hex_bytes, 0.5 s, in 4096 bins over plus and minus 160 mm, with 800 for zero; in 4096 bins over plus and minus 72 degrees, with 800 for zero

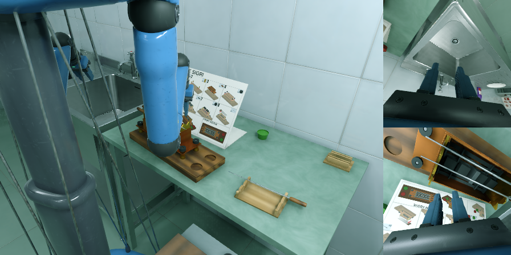R -39 523 1006, 3 98 20, -99 0 16, 22. L -474 430 1167, 7 82 57, -99 0 13, 36. Base. Camera 704, 0 51 86, 100 0 0

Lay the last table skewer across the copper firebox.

AD52CC8398947F7B02C328008008008008008009DF800800800
